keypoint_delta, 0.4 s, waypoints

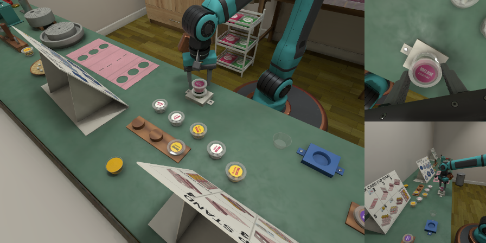R 33 511 628, 0 100 0, -100 0 -8, 58. Camera 585, -5 76 65, 100 6 0

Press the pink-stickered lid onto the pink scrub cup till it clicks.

R500508501521500500479500496
